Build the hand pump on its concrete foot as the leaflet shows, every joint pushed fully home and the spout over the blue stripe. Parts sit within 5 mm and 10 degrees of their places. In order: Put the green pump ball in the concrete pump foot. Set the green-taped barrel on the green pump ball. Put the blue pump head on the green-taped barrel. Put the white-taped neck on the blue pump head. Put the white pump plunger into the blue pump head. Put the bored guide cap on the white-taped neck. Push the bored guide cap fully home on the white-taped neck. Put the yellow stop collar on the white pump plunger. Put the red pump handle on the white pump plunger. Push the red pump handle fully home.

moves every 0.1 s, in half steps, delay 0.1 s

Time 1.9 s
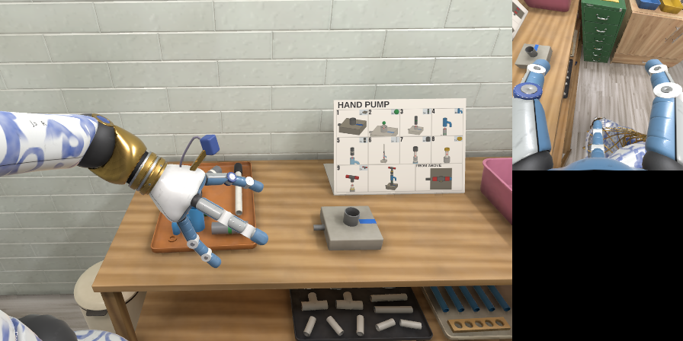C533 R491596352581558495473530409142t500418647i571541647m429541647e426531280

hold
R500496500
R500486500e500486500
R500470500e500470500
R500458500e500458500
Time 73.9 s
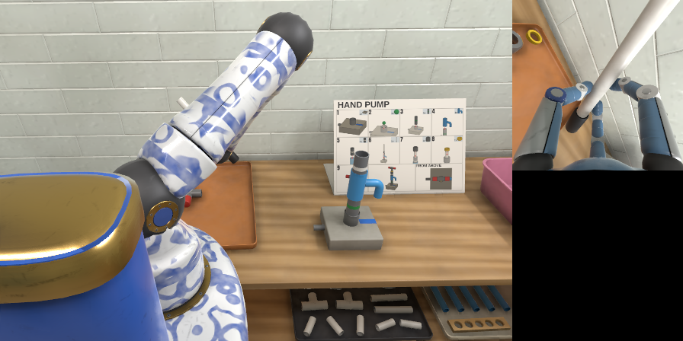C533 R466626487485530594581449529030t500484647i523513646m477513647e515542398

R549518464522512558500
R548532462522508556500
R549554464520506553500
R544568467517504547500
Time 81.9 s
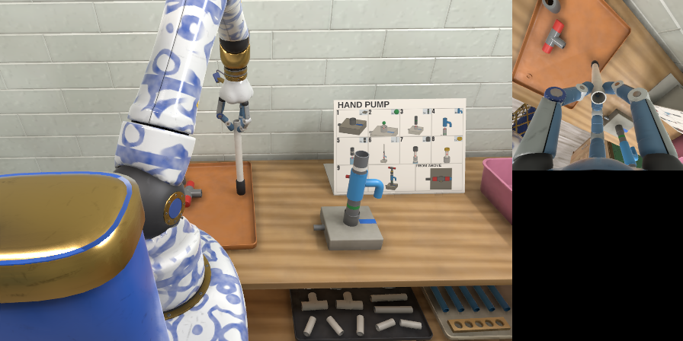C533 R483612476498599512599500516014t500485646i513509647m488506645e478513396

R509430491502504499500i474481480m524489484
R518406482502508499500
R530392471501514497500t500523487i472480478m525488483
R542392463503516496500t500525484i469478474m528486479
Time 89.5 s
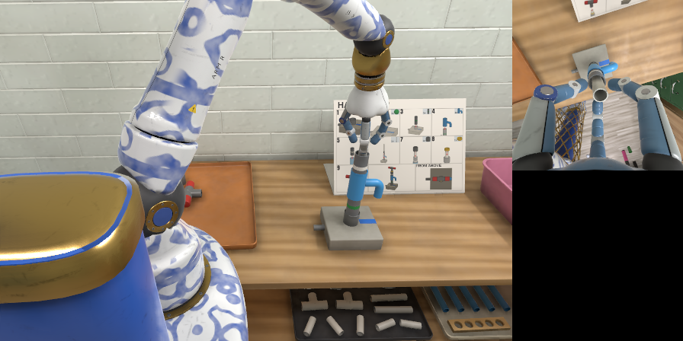C533 R559602430512598515571502429039t500472646i524514646m477513646e493507376

hold
hold
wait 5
R500496500
R500480500
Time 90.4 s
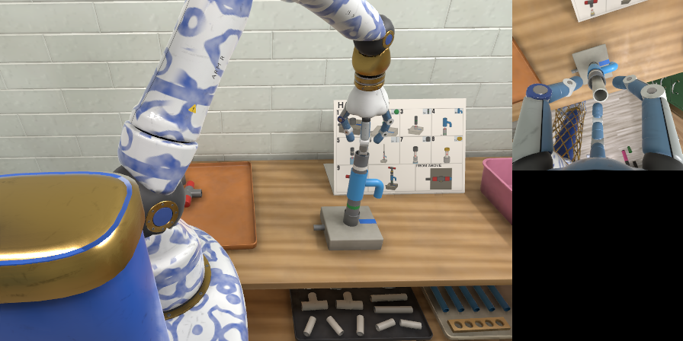C533 R559602430512598515571502429051t500466646i529517647m471516647e493507376

R495462503501500497500
R465452515502492495500
R433450531504484489500
R408462544508478485500
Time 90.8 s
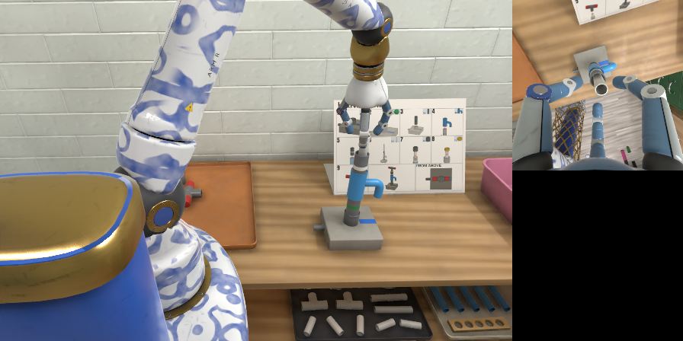C533 R557595431514598516572501431051t500466646i529517647m471516647e489505374

R395478550512474483500
R394494551512470483500
R391502550513468482500
R389510551514462484500
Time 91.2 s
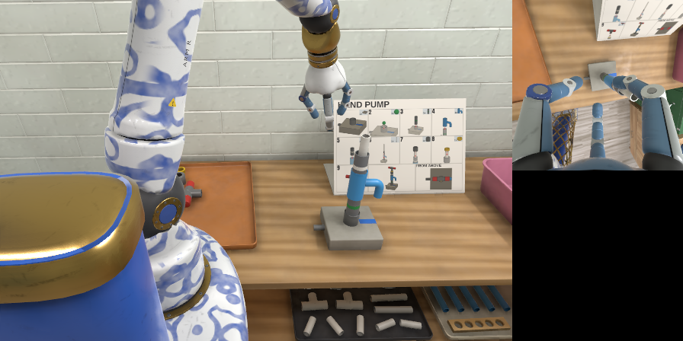C533 R536590442522594526584496445051t500466646i529517647m471516647e475498368

R393514549512460485500
R395518550511458486500
R396524552509454487500
R397528549507452487500
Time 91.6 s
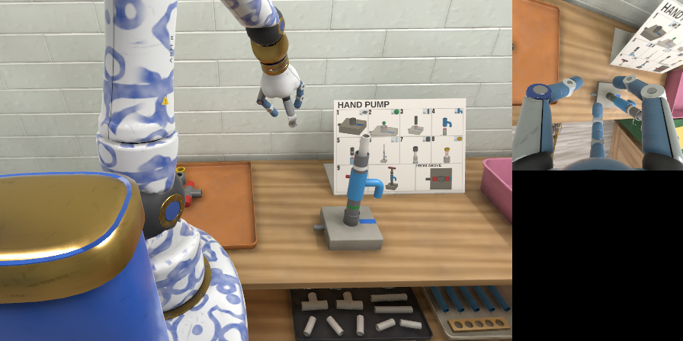C533 R513592453523588541595489471051t500466646i529517647m471516647e467496364

R399532549504452487500
R400534550500450487500
R398538551498450487500
R400542550496450488500e507516550
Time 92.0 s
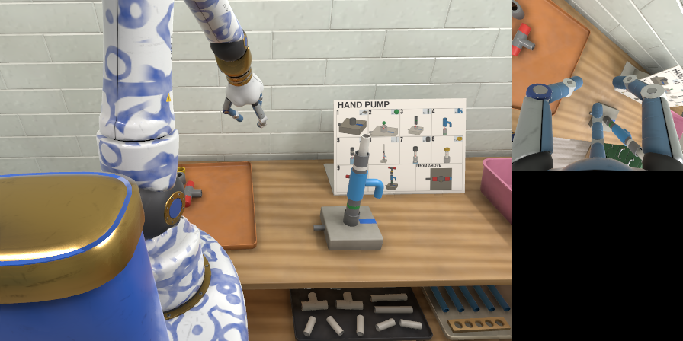C533 R489600465514585551597478510051t500466646i529517647m471516647e465498371

R402546549492452488500e507522559
R404550550487454488500
R404554550483456488500
R405560548478456491500
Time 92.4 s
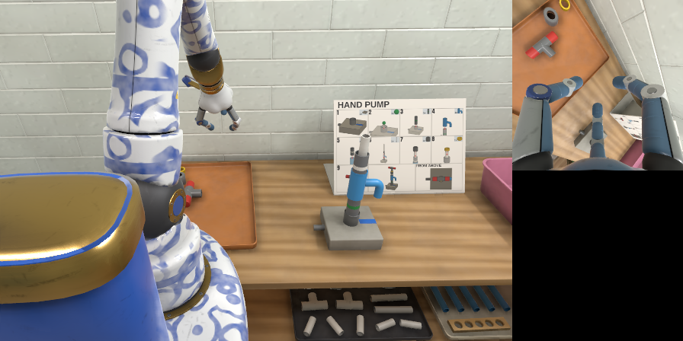C533 R467610475505588548585472543051t500466646i529517647m471516647e465503385

R410562548474458493500
R413568546470462493500
R415574545468466494500
R422580541466470495500
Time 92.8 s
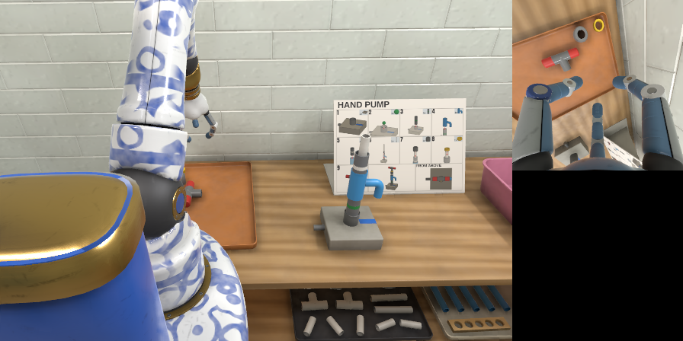C533 R450622483500595532569477569051t500466646i529517647m471516647e465513400

R429588538464474496500
R442590531470478497500
R452584524477482498500
R471562514487488497500
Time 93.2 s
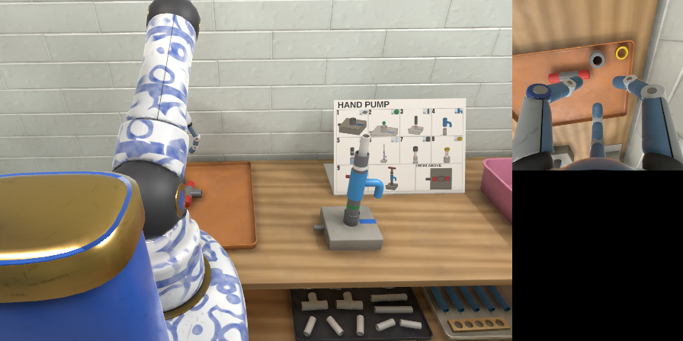C533 R434643491499600504552497585051t500466646i529517647m471516647e458542423

R484542508495492498500
R496518504
hold
hold
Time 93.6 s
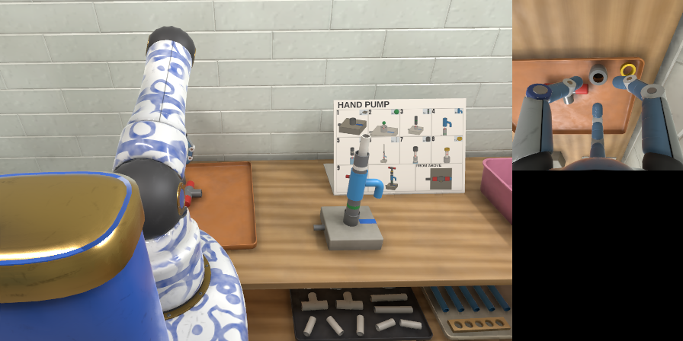C533 R431650492500600499547500588051t500466646i529517647m471516647e456548426

R500498500
R500502500t500501500i499499500m501500500
R503512501t500503500i496497499m505497499
R504522503t500501500i499499500m501500500e509520509
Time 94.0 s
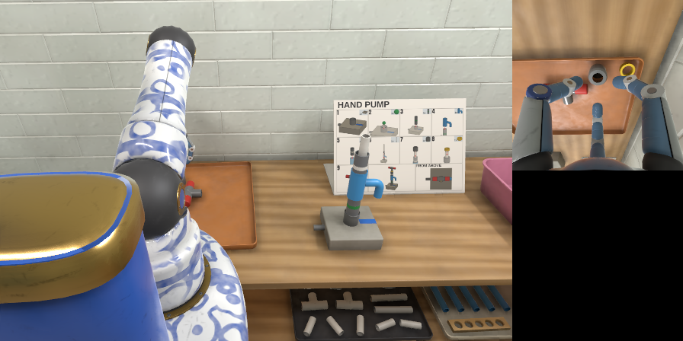C533 R431651492500600500548500588051t500467646i529517647m471516647e456548426

R504538503e505528511
R504550503m498501500
R500552500
R500548500
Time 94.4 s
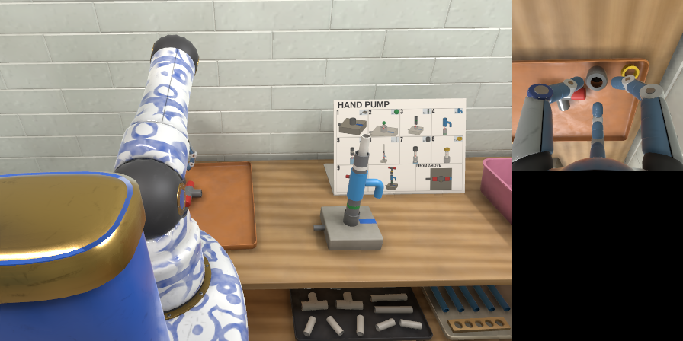C533 R432658493500600500548500588048t500468646i528516646m473516647e456553428

R502534499
R502520499
R500508500
R500502500
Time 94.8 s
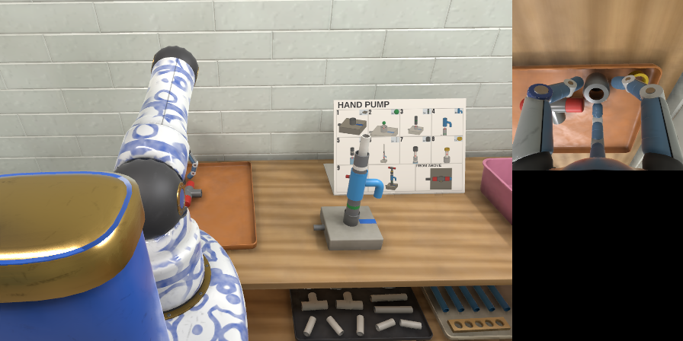C533 R432666493500600500548500588048t500468646i528516646m472516647e456558429

hold
hold
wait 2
Rt500504500i496498500m504498500
hold
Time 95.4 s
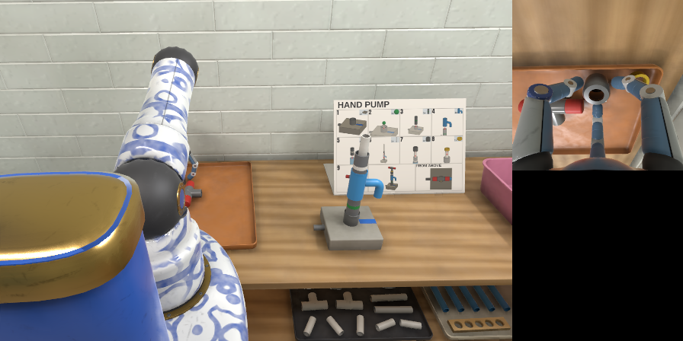C533 R432666493500600500548500588047t500468646i527516647m473516647e456558429

Rt500504500i496498500m504498500
Rt500504500i496498500m504498500
Rt500504500i496497500m504498500
Rt500499500i500499500m504497500
Rt500506498i492495497m508495497
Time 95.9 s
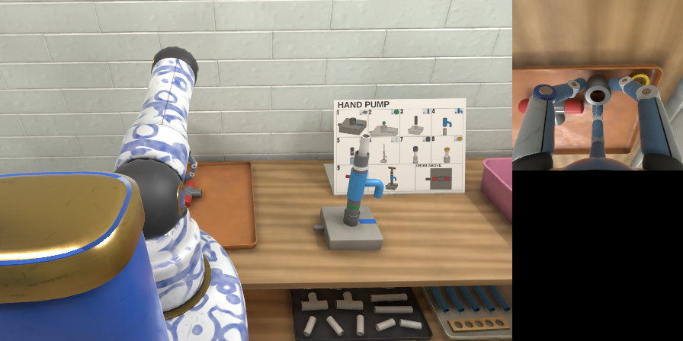C533 R432666493500600500548500588038t500473647i523514647m477514647e456558429

Rt500518492i478487488m521488488
Rt500529486i466481477m532482478
Rt500530484i464480474m534481475
hold
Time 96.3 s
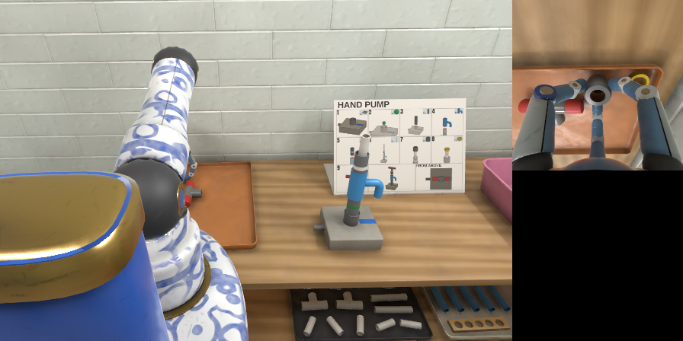C533 R432666493500600500548500588034t500475646i522513646m479512646e456558429

Ri465479474m534481476
hold
Rt500527485
hold
R500488500
R500470500
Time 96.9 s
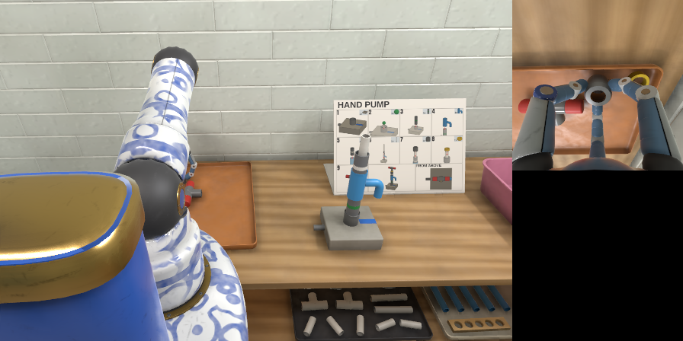C533 R432666493500600500548500588033t500475645i522513646m479512645e456558429

R511442495504500500500
R528414484512498501500
R546398475520496504500
R557398467526496503500
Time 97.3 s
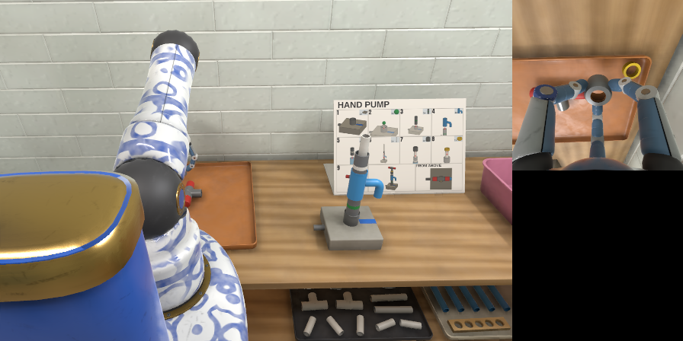C533 R434655491500600504547496588033t500475645i522513646m479512645e458547425

R567402460531496500500i465478474m534482476e545380417
R572410457533496499500
R580414455534494496500
R582422454529494492500
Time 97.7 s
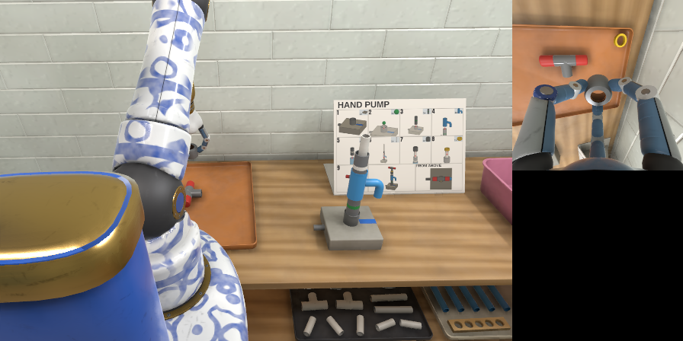C533 R450632483498595530544474586033t500475645i522513646m479512645e468516403

R584426453526496489500
R588430452522496487500
R591434450517496485500
R594438451512496483500
